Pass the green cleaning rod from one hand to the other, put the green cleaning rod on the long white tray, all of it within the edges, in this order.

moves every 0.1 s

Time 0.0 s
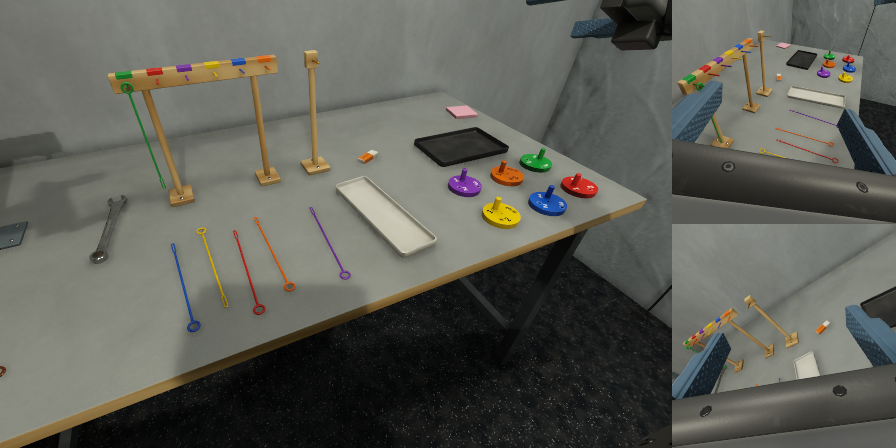C540 R572523385449524582583539540110e661616315 L408524337569519570567520428110e309580212

R500499499 L500499499
Le499496499
Le498487494
R500498498 L500498498e497481490
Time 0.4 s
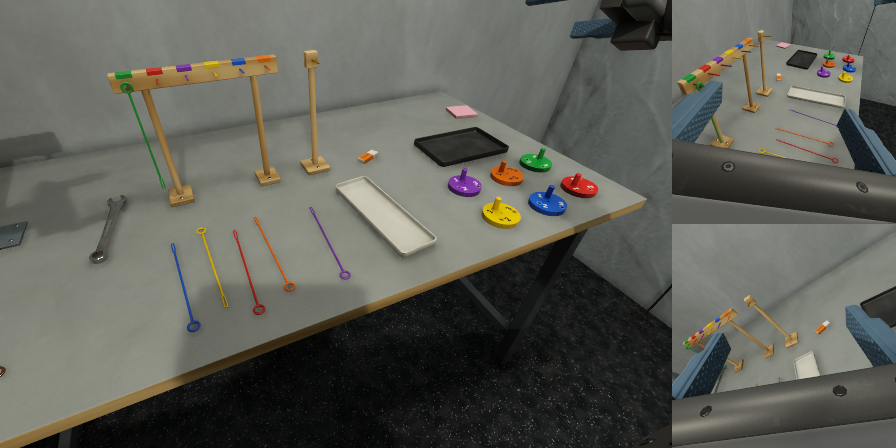C540 R572523385449524582583539540110e661616315 L409524337569520570567519428110e309577210

Le497482490
Le498483492
Le498484492
Le499484494
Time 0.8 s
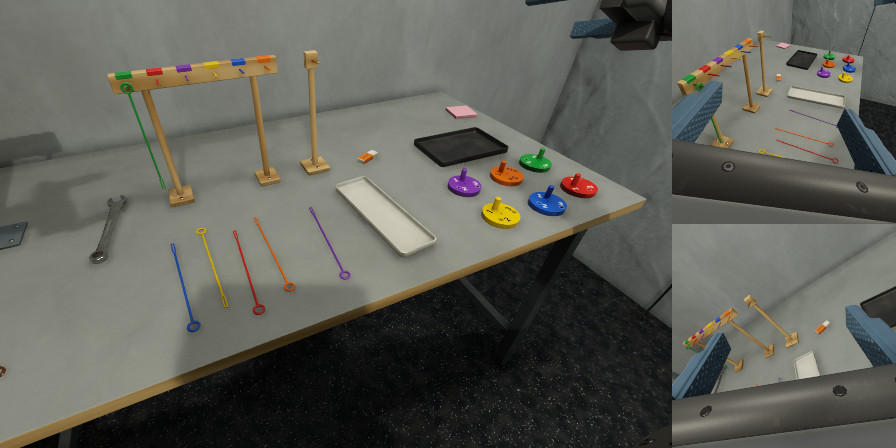C540 R572523385449524582583539540110e661616315 L408524337569520570567520428110e308569205

Le499485494
Le499487495
Le500488497
Le500489498
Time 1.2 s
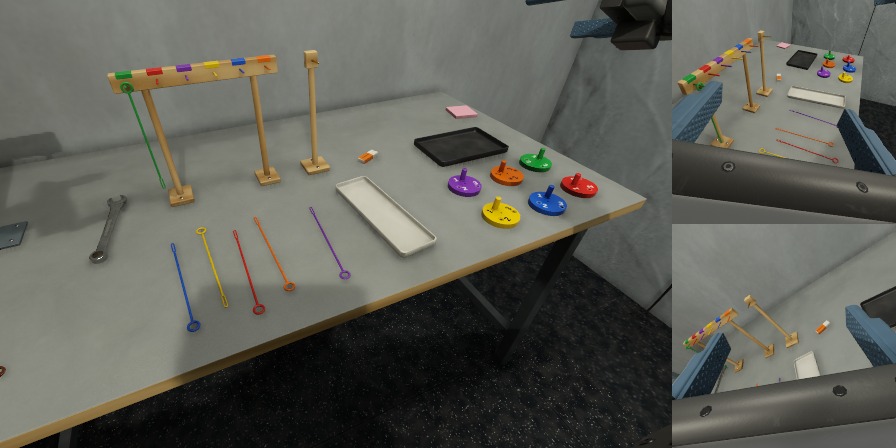C540 R572523385449524582583539540110e661616315 L408524337569520570567520428110e307563201

Le500489498
Le499489496
Le500490498
Re500500500 Le500490498
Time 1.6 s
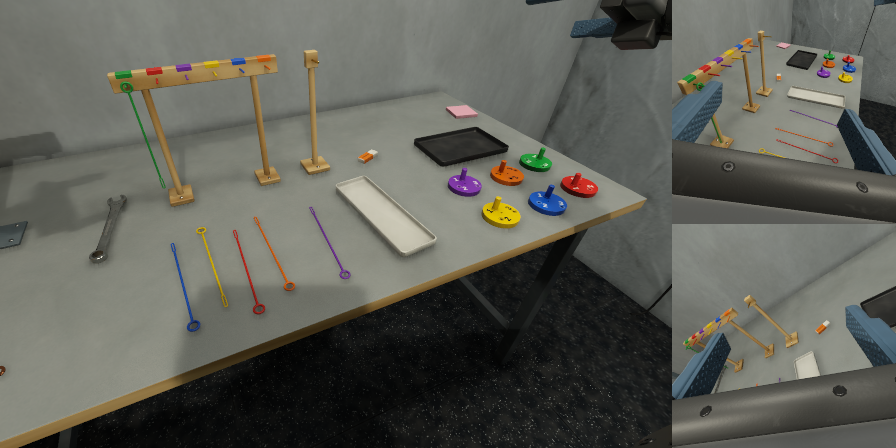C540 R572523385449524582583539540110e661616315 L408524337569520570567520428110e308558199

Re500500500 Le500489498
Le501490498
Le500492498
Le500492498
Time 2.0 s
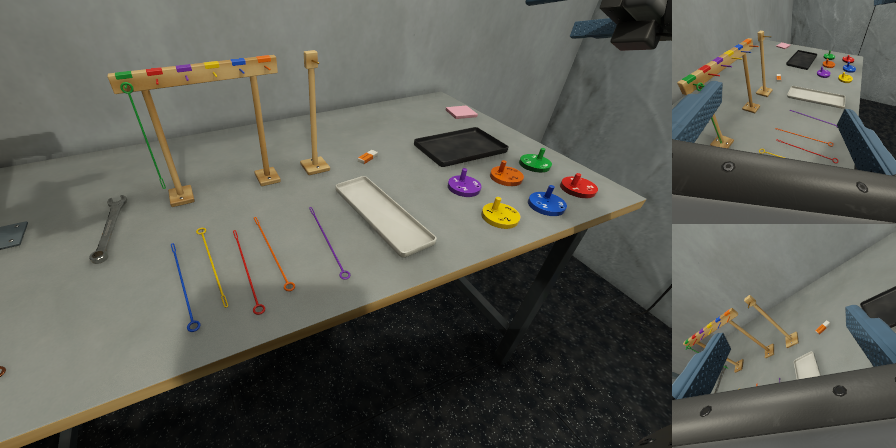C540 R572523385449524582583539540110e661616315 L408524337569520570567520428110e308553197

Le500493499
Le500493499
Le501492501
hold
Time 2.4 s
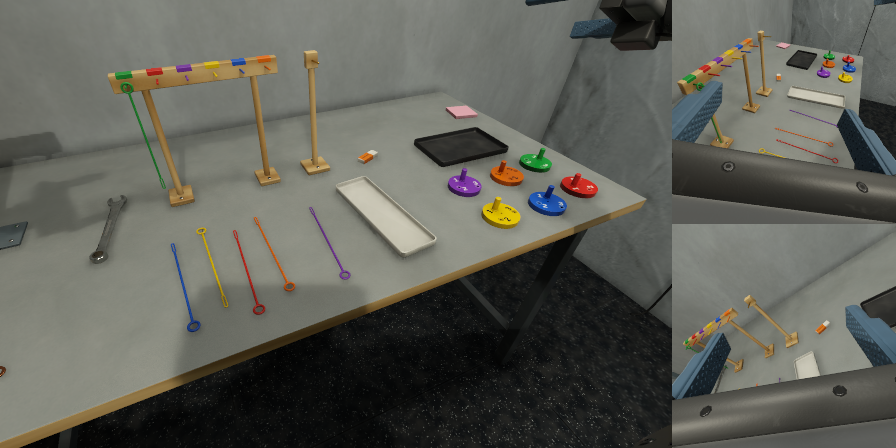C540 R572523385449524582583539540110e661616315 L408524337569520570567520428110e308549195

hold
hold
L502503504500496500485
L505507510499492499470
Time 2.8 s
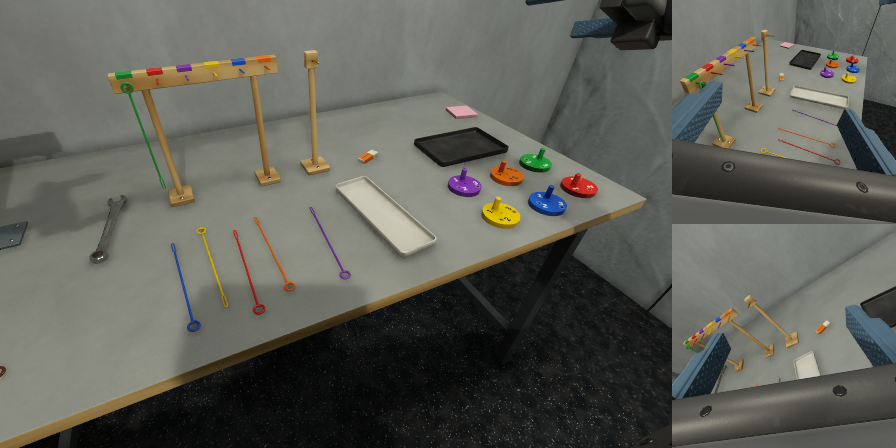C540 R572522385449524582583539540110e661616315 L409525339566520572570519431110e308549196

L507509516498490498500
L507510518498488498500e500486518
L508512519498487499481
L508512518498487499500
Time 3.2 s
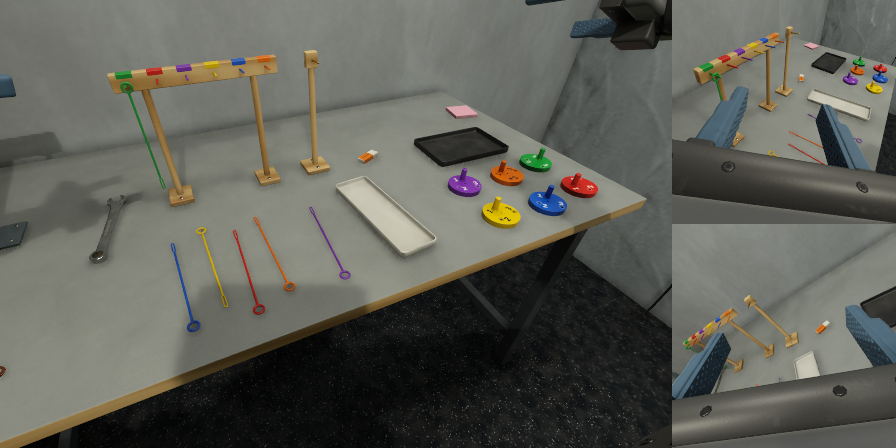C540 R572523385449524582583539540110e661616315 L412530346554521582581516443066e308544202

L507513520497486498485e499503534
L507513522497484498500e499510542
L507515524497483498485e502510549
L507516526498482497500e503508551
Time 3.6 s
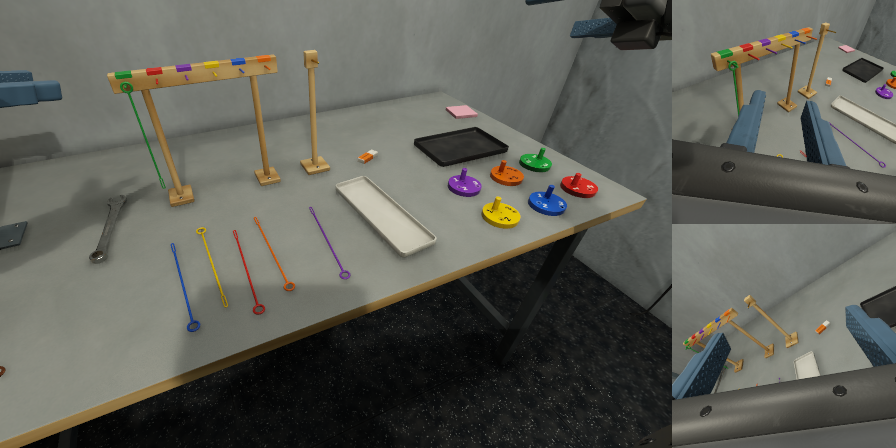C540 R572523385449524582583539540110e661616315 L415537357535523591592511462035e308546218

L507515526498482497500
L507515525498482498500
L506516526497482498500
L504516526497482497500
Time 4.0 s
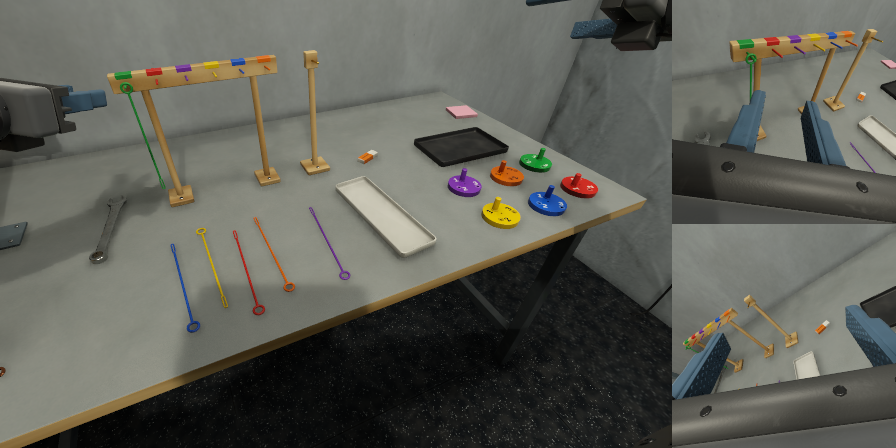C540 R572523385449524582583539540110e660616315 L418544368512526596599506486035e310549240

L503517526497482497500e516505556
L501517525497481498500e517503554
L500517526496481498500e519503553
L498517526496482498500e522503550
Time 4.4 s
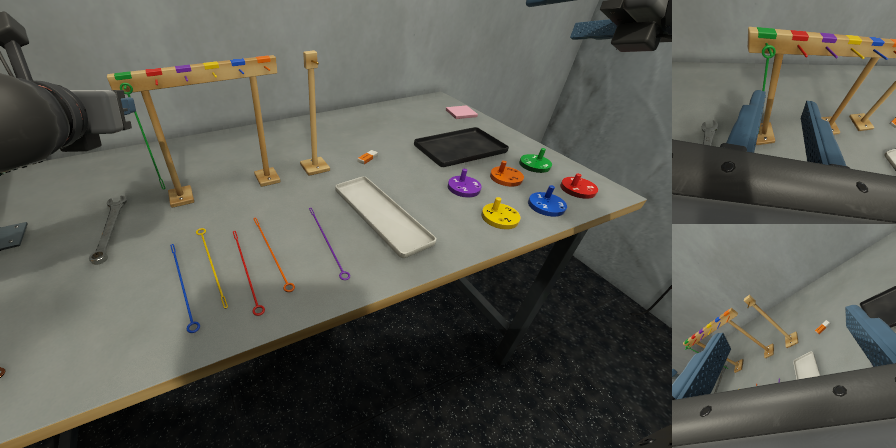C540 R572523385449524582583539540110e660616314 L418551380488530594599502513035e317551261

L497516527496482498500
L495513524497483498500
L493513521497485498500
L492510516498488499500
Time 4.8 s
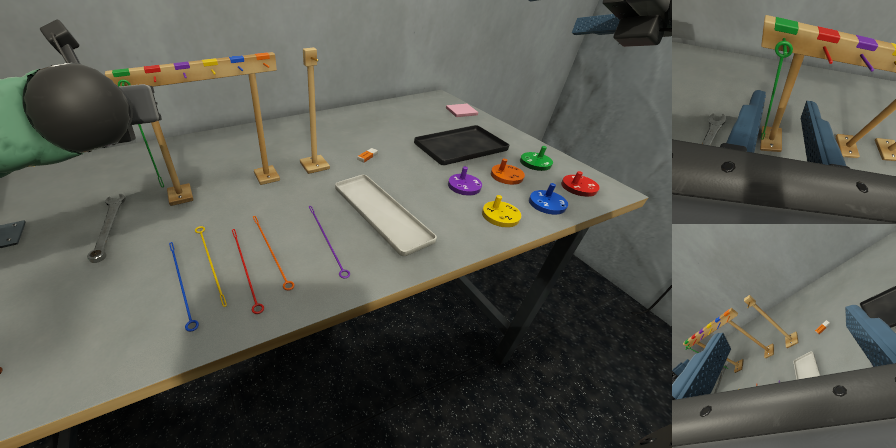C540 R572522385449524582583539540110e661615314 L416557390468535588594500535035e325552277

L493506511498491499500
L495502506499494500500
L498500502
hold
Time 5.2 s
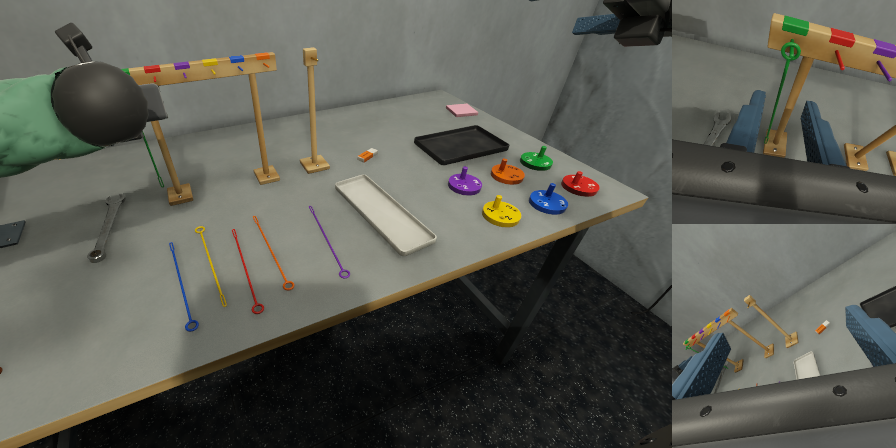C540 R572522385449524582583539540110e661615315 L415558392462536585591500541035e328552282

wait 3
L499498498
L498497498
R500498498
hold
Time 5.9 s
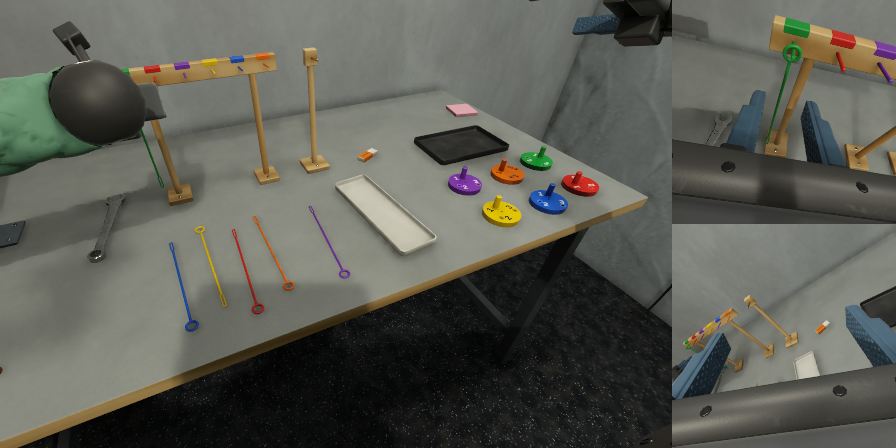C540 R572522385449524582583539540110e661615315 L414558392462536585591500541035e328552282

hold
L499499500
L495503508e502502503
L491507517500500499500e503503504
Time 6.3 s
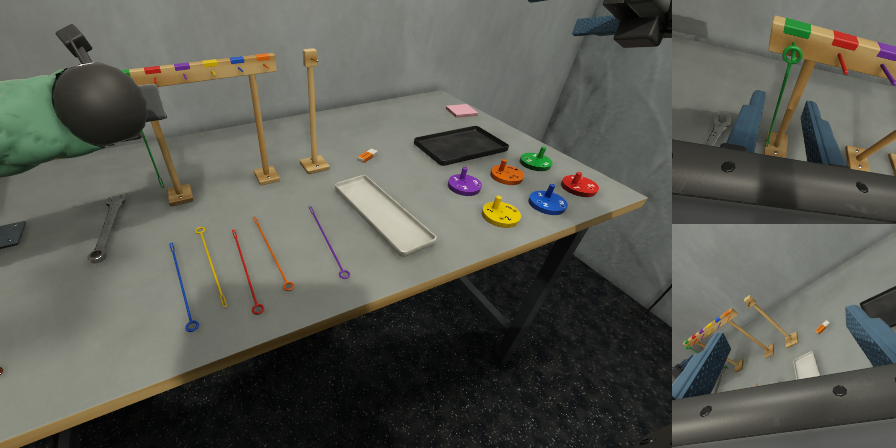C540 R572522385449524582583539540110e661615314 L413560395462536585591500541035e328553282

L489510523
L488512524
L490508519
L493505512
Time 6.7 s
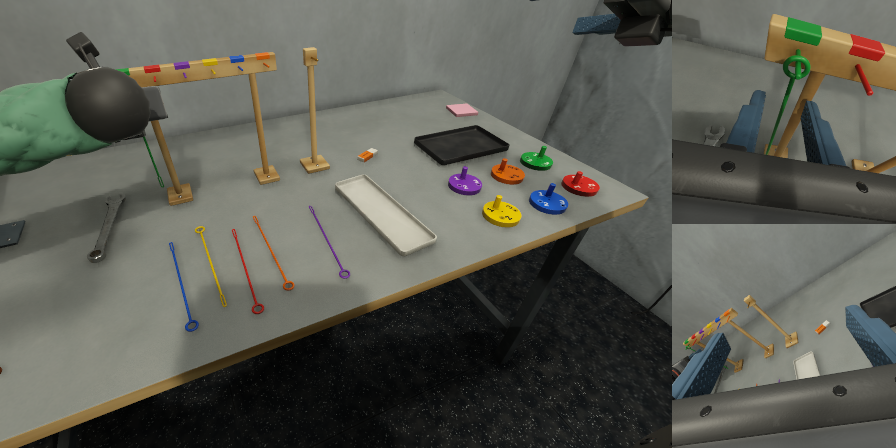C541 R572522385449524582583539540110e661615314 L409564404462537585591500541035e328555283

L496501505
hold
hold
R499498499 L500498498500499500464
hold
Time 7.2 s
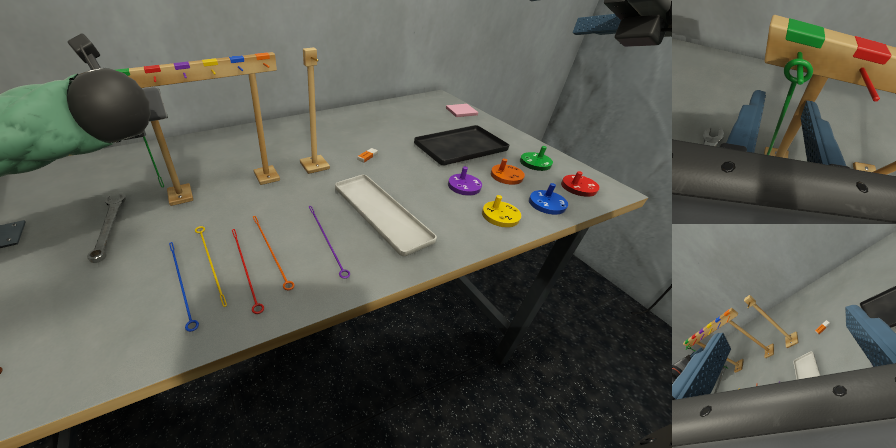C540 R572522385449524582583539540110e661615315 L408564405461537585591500541035e329555284

hold
hold
hold
hold
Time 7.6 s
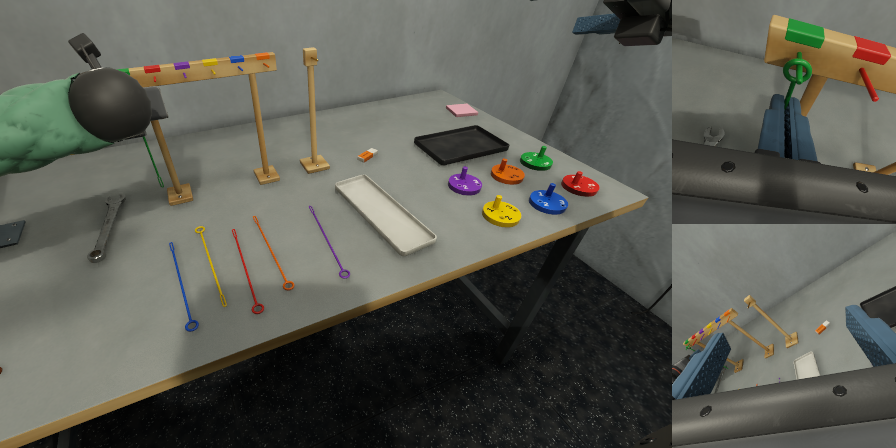C540 R572522385449524582583539540110e661614315 L408564405461537585591500542003e329555284

hold
hold
R493502497500498498485 L501497495
R486505495499497495470 L503495491
R479508493498495492500 L506495485e500497500
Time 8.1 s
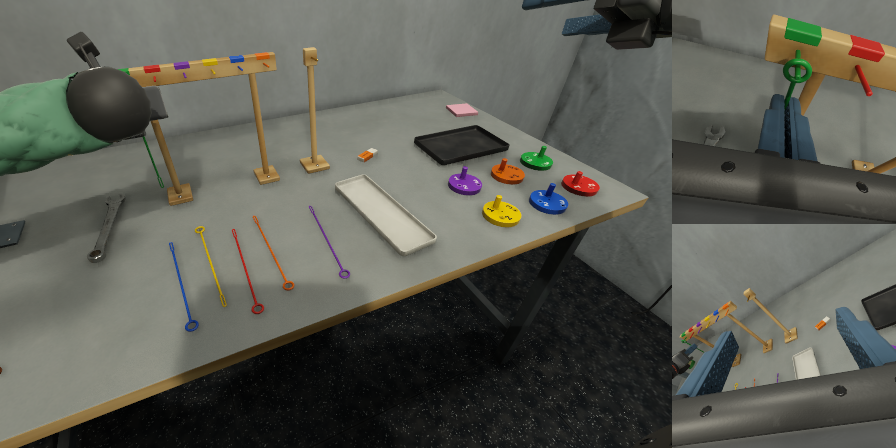C541 R568524384448527581583536542083e662613314 L410563403461537585591500542002e329555284

R473511491498493490472 L508496481500500499500
R470513490497492489500 L509497480498499496500
R470514491497492488486 L509498482495498492500
R471513491497492488500 L513498481492497489500
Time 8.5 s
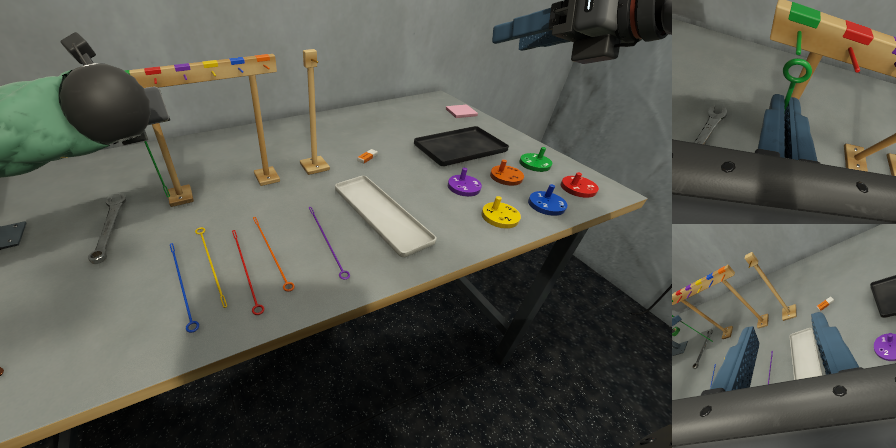C540 R556530381444539573583524550051e667602315 L414563395463543582590494543002e328555283

R471514491497492488485 L518499479490497486500e506500510
R471514491497492489500 L522501480489497485500
R471514491498492489500 L524502482489496485500
R472514491498493489500 L524504485489496485500
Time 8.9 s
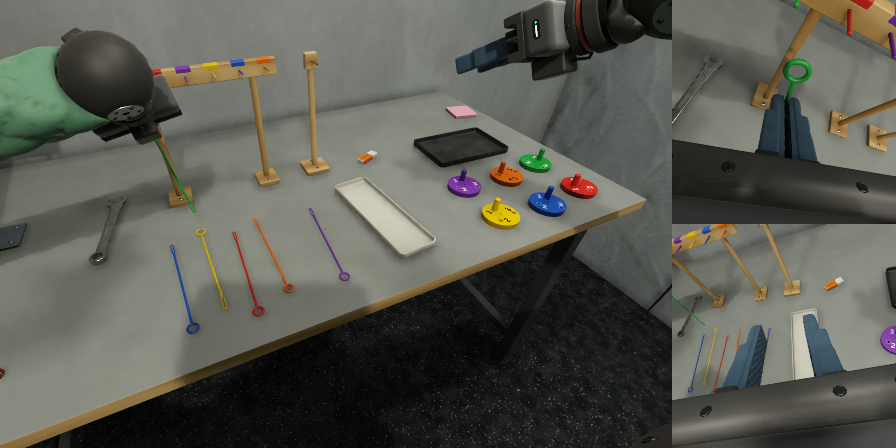C540 R544538378444551565580512559036e673584314 L423565388470562572585483550002e331556288

R473513492497493490500 L525504488490497486500
R478510493498494491500 L521504490491497488500
R484508494498495493500 L517503493493498490500
R487506495499496495500 L514502495495498492500
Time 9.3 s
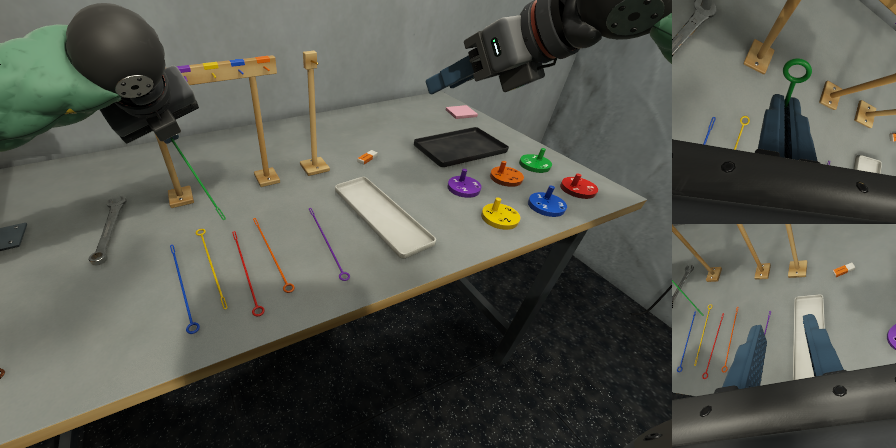C540 R535543375447560559576504564036e679550308 L432567385479575563580475555002e336559293

R487506495499496495500e498434486 L514503495495498493500e508505510
R484508495498495494500e491431491 L518504496493498491500
R479511494497494492500e483422496 L522505496492498488500
R476512494498493490500 L524507496491497486500
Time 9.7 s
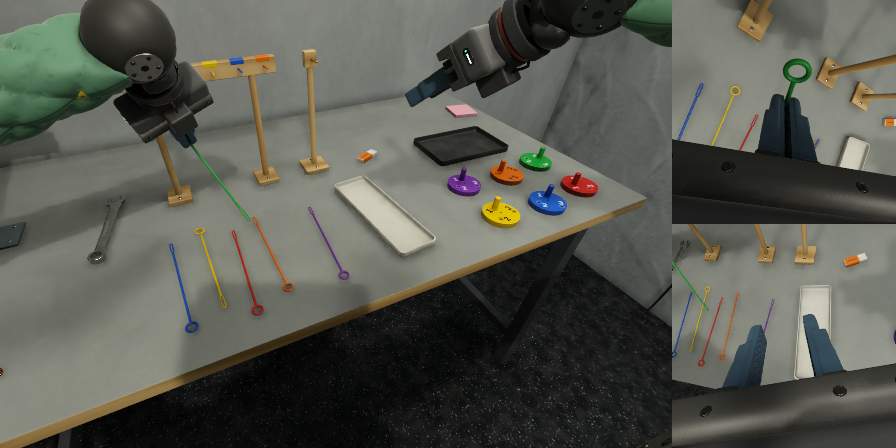C540 R528547374449567554572499570036e676520303 L440569383489583554574470561002e339561298

R473515492498492489500 L527508495490496485500
R473516493497492489500 L528508496489496485500
R473517493497492489500 L531508498489497485500
R474517493497492489500 L531508499490497485500
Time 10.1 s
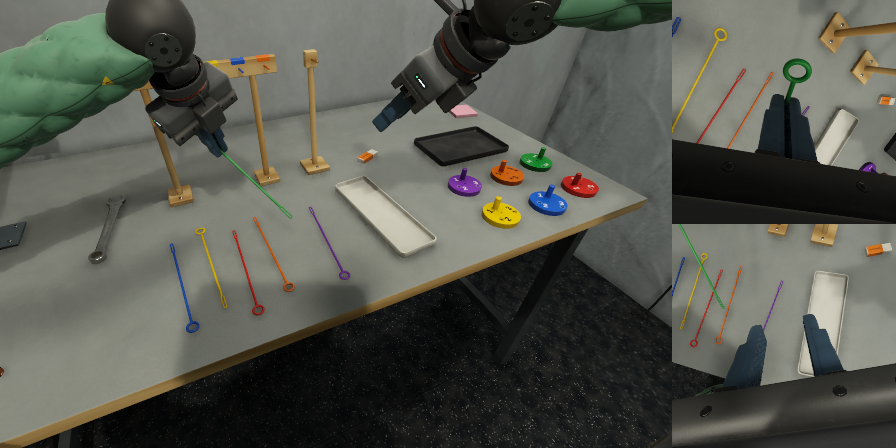C541 R517555371456577545562490578036e661491307 L453573383506591540563465570002e346569305

R475517494497492489500 L530508499490497485500
R475517495498493489500 L529507499490496485500
R475518495498492489500 L529507499489496484500
R477518495497492489500 L528507500490497485500
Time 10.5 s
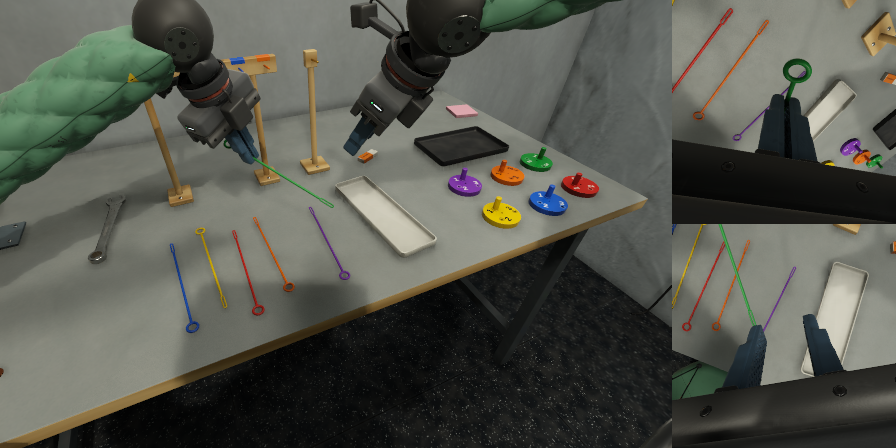C541 R507563370465585538551484584036e642473316 L466576383525593526551464579002e354578310

R480516496497493490500 L526506501491497486500
R483513497498495492500e465488525 L522505501493497489500
R487510497499496495500e476498524 L516503500494498492500
R492507498499497497500e485503520 L511501499496499494500
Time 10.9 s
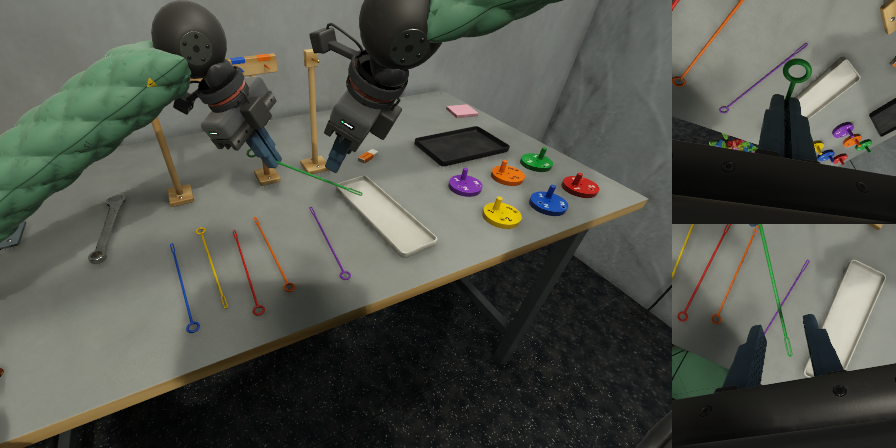C541 R501569369471590533543481588036e629467324 L474579383537591518543466584002e360585312

Re492503512
R499499498
hold
hold
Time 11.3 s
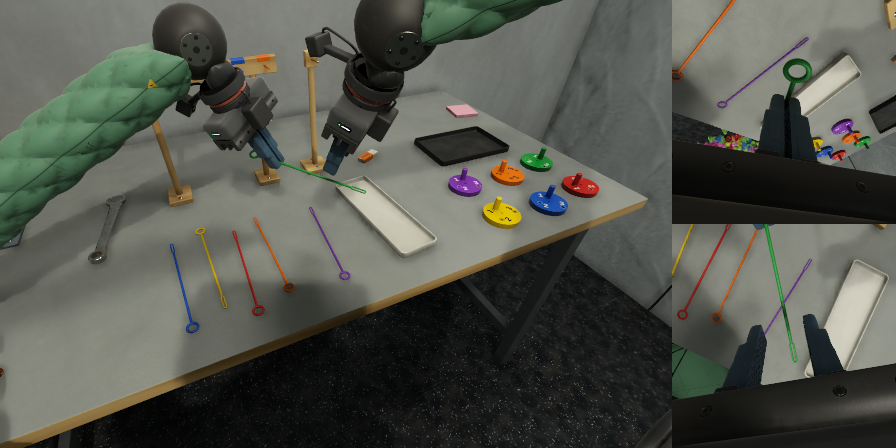C541 R500570369472590533542481589036e628467325 L475579383539590517542466584002e360586313

hold
hold
R499497499 L500499499
L501499499
hold
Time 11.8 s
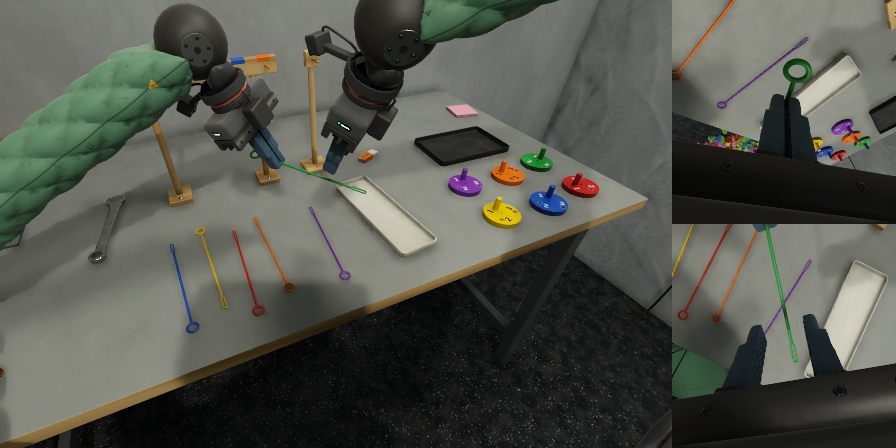C541 R500569369472590533542481589036e628467325 L475579383539591517542466584002e360586313

hold
hold
R498507501e497513517
R496516504e496522528
R495523507e490518528
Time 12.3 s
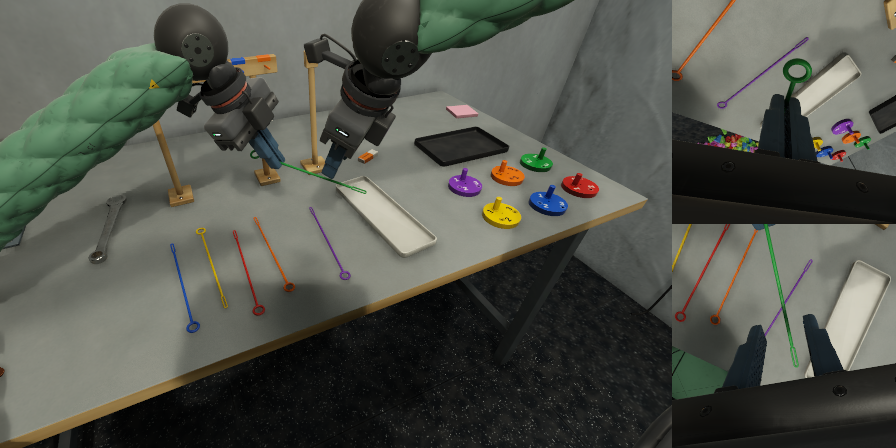C541 R499573370472590533542481589036e628471330 L475579384539591517542466584002e360587313

R493523507e484510524
R494517505501500500500e484505518
R496510502e488504513
R498504500e492504509
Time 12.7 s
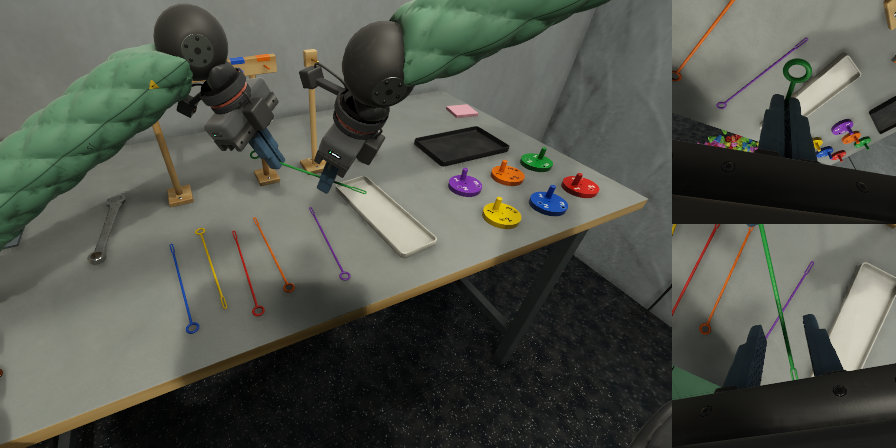C541 R497581373472590533542481589036e623473336 L475579383539591517542466584002e360586312

Re495503506
hold
R499498499500500500464
hold
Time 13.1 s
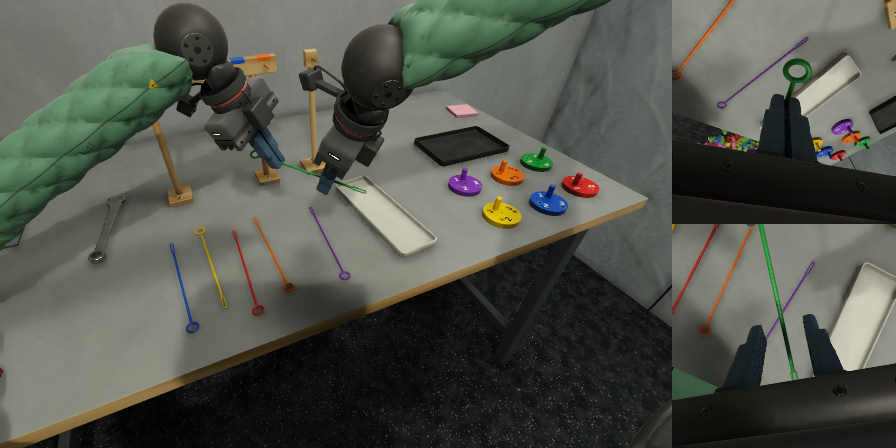C541 R497581373472590533542481589036e623473336 L475579383539591517542466584002e360586313

hold
hold
hold
hold
hold
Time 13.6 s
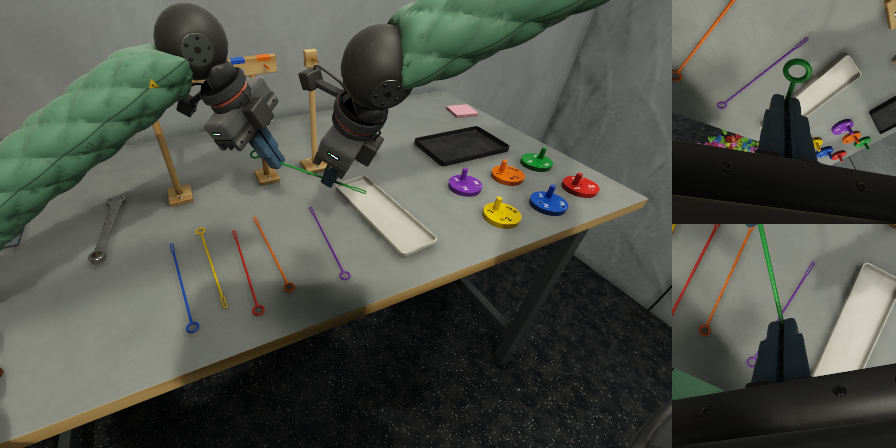C541 R497581373472590533542481588003e623473336 L475579383539591517542466584002e360586313

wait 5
L499499499500500500521
hold
hold
hold
hold
R500498498 L500498499
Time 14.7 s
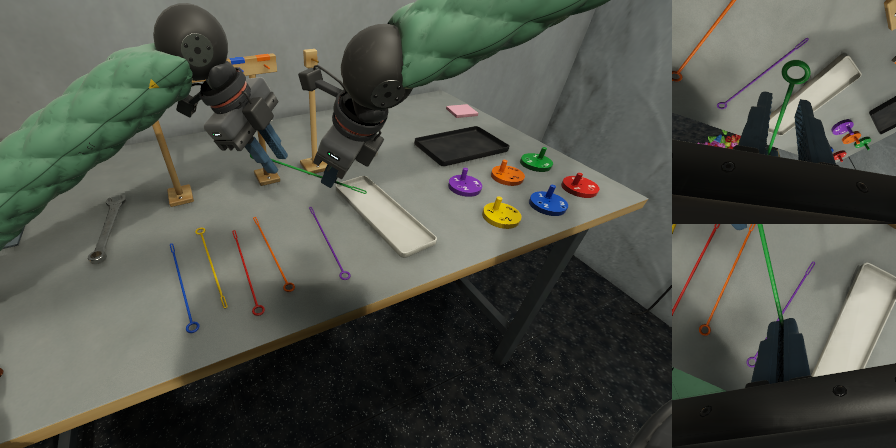C541 R497581373472590533542481589003e623473336 L475579383539591517542466584023e360586313

hold
hold
R500499499500501499500 L497494498501500500528
R502500500500502499500 L492486496
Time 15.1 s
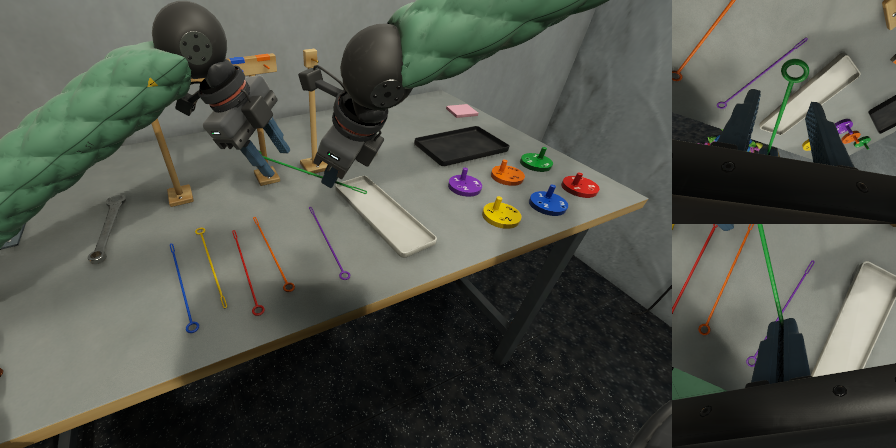C541 R497581373473590533543481588003e623473336 L474578383539591518542466584052e360586313

R508501503499504500500 L484476496500500500536
R516502506498507500500 L475468498
R525505510497511499500 L471467501
R531509514496515499500e514513501 L469472502
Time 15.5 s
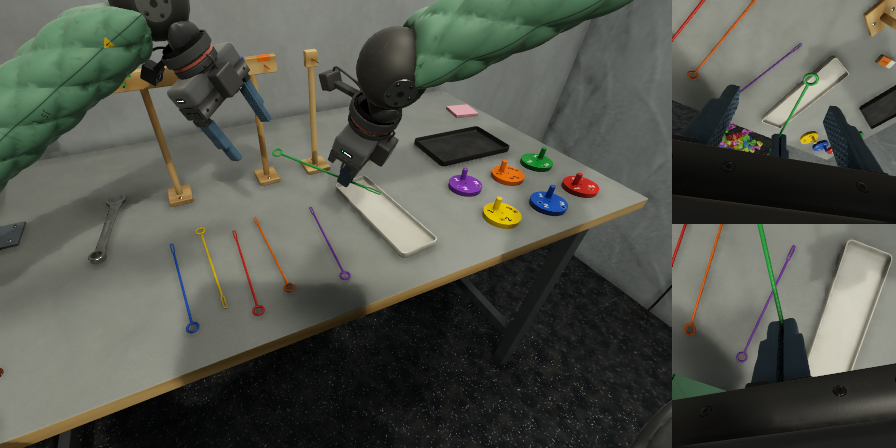C541 R505584377477592533554484583003e627475335 L464566383539591518542466584080e356580311

R534513516496517499500e514515502 L472480503
R535516516496518498500e511513503 L477486504
R532519514496518498500 L485491502
R529523513496517499500 L493496500
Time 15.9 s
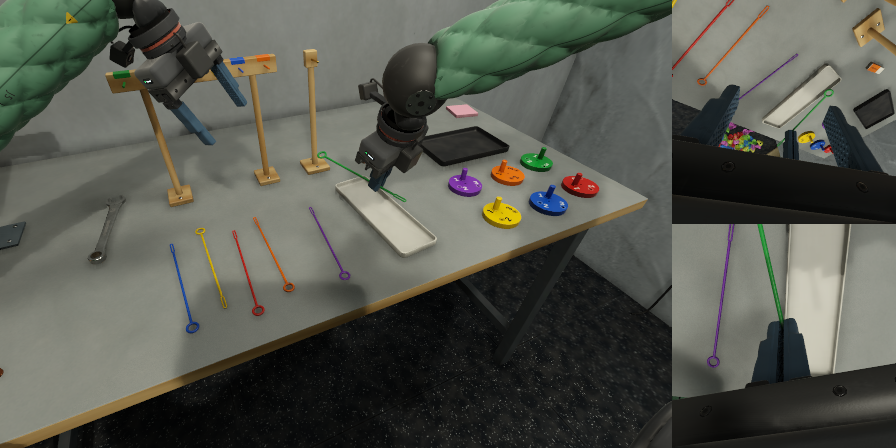C541 R520592384487594531573488567003e634480334 L456561385539591517542466584080e351577308

R526525511496516499500
R521525508496515499500
R515522505497512499500
R510517503498509499500
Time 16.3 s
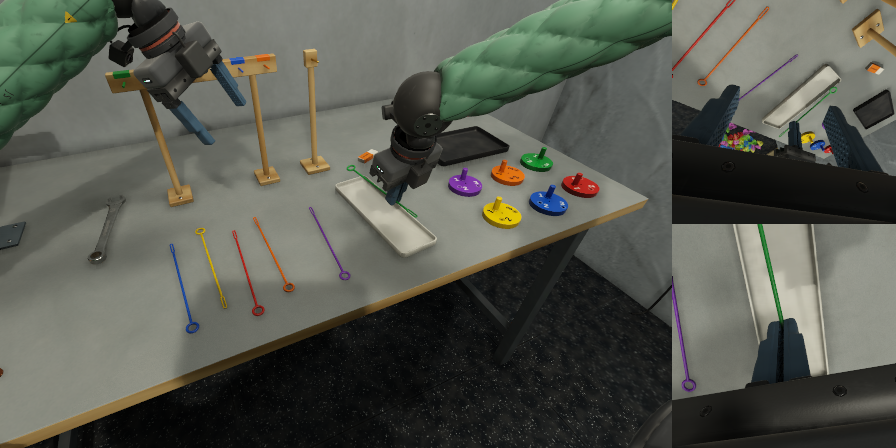C541 R528602387493596528585490552003e635484336 L456561385539591517542466584080e351576307

R505510501499506499500
R502504499 L499498498
hold
hold
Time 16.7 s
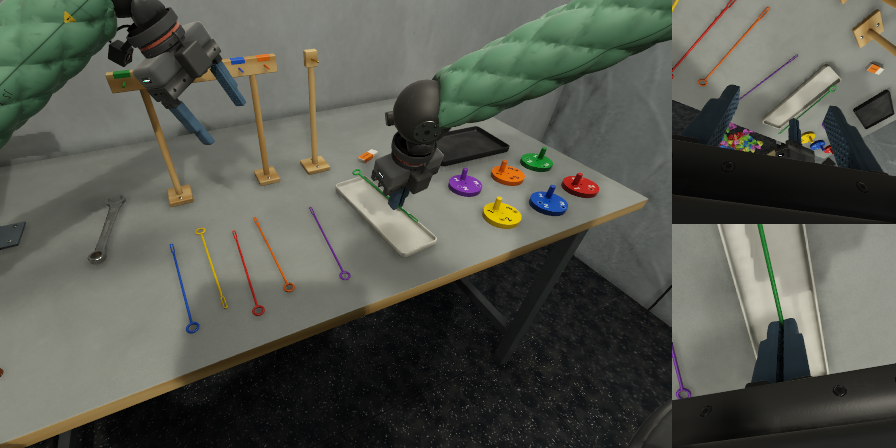C541 R529605388495596528587490549003e634485338 L456561385539591517542466584080e351576307

hold
R499506499
R500515499
R500520499
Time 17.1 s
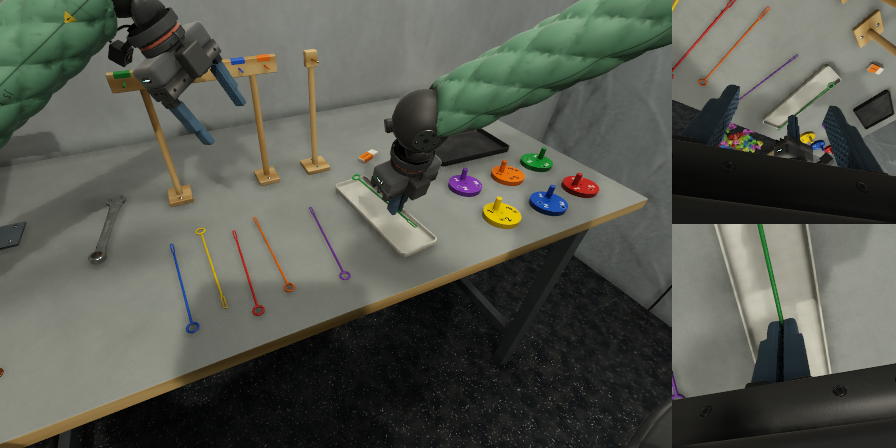C541 R529609388495596528587490549003e633486340 L456561385539591517542466584080e351576307

R500520498
R500516498500500501500
R500510498
R500504499
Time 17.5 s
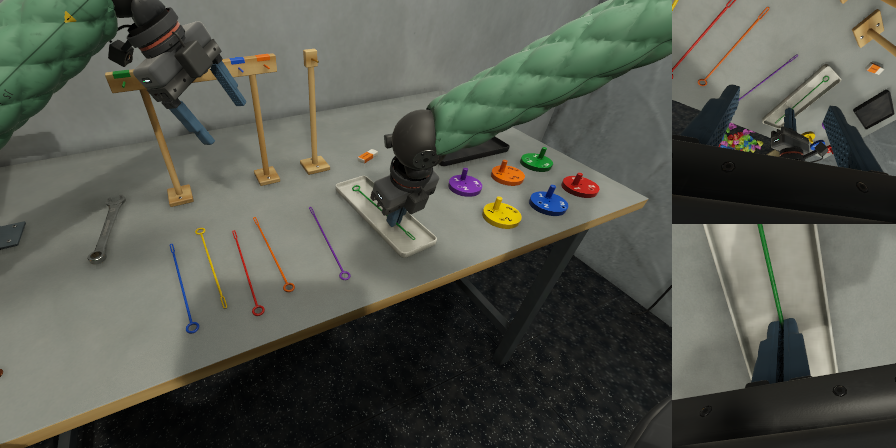C541 R529616387494596527587491549003e631489343 L456561385539591517542466584080e351576307

hold
hold
hold
R499499499500500500510
hold
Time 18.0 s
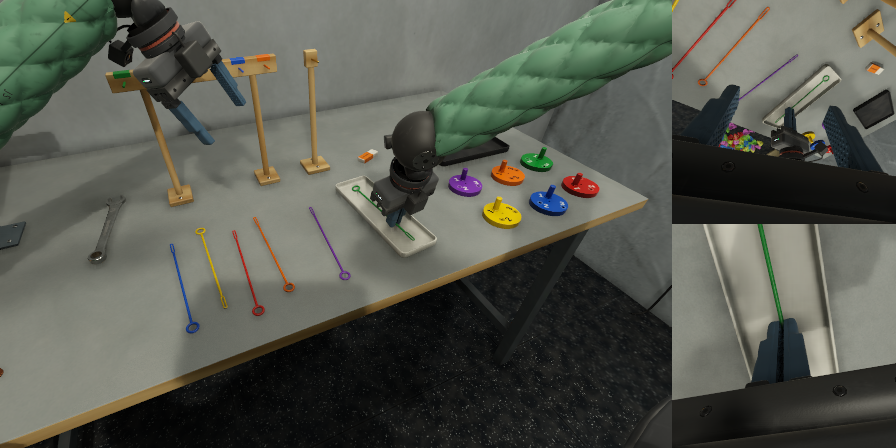C541 R529616388494596528587491549003e631489343 L456561385539591517542466584080e351576307

hold
R500498498
R500492498
R500482498
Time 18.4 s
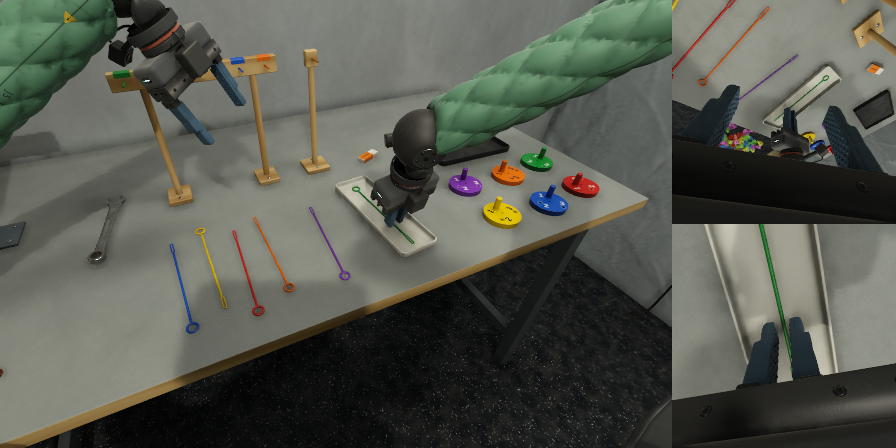C541 R529614387494596528587491549013e631489343 L456561385539591517542466584080e351576307

R500468497e504492490
R500455495e508488483
R500450494500500500540e509487480
R501455493500500499540e507489482
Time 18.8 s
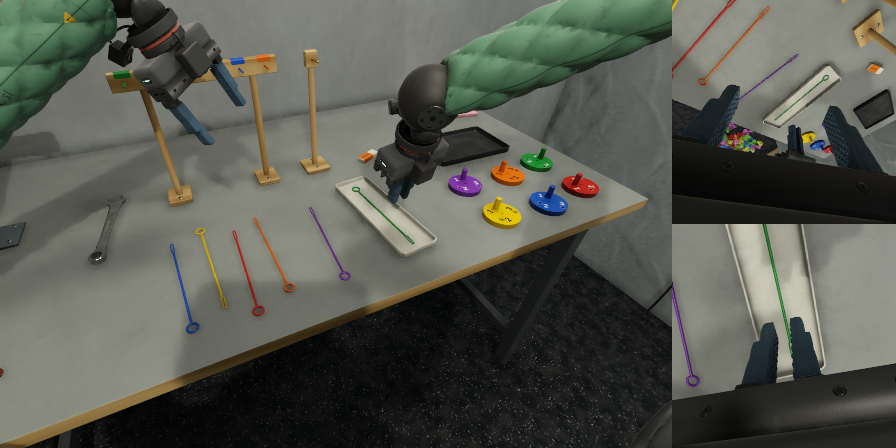C541 R529597386494596528587491549025e636484334 L456561385539591517542466584080e351576307

R501462493500501499540e505492487
R500471494500501500540e503494491
R500481496500500500527
R500491498
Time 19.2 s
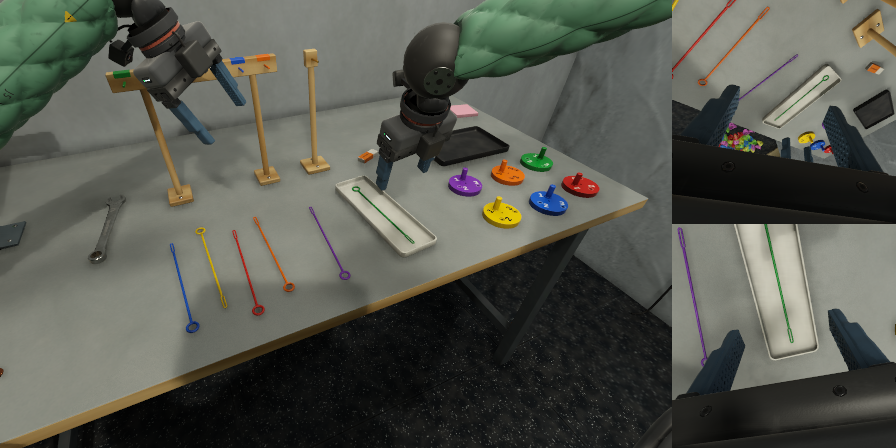C541 R530586384495596528587491549080e640481328 L456561385539591517542466584080e351576308

hold
hold
hold
hold
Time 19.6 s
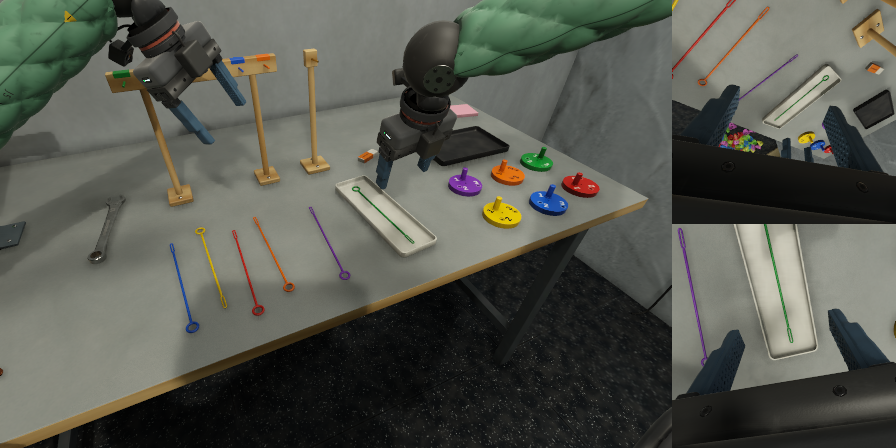C541 R529586384495596528587491549080e640480327 L456561385539591517542466584080e351576307

hold
hold
hold
hold
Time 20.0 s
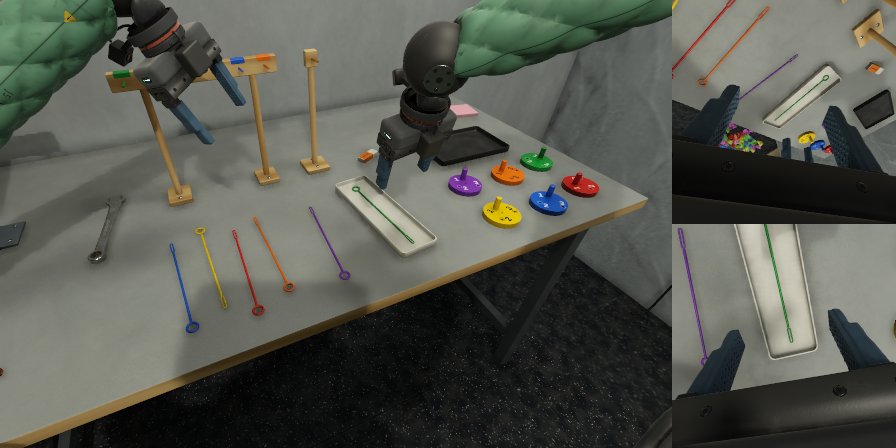C541 R529586384495596528587491549080e640480327 L456561385539591517542466584080e351576308

done
